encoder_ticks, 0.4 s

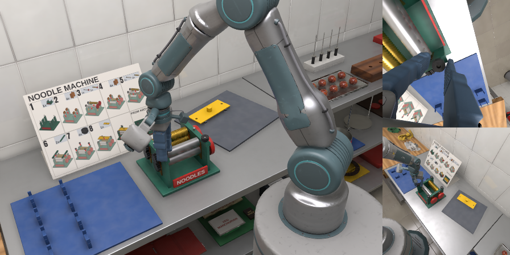R joints -15 23 117 7 41 -26, 474 136 146, -4 7 -100, -57 82 8, 34. Torso joints 233. Base. Camera -326 705 928, 62 -54 -57, -68 -73 -5
1882,2312,3378,2128,2519,1754,34,233,0,0,2048

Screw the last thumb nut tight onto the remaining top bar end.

1879,2317,3369,2078,2555,1207,34,233,0,0,2048
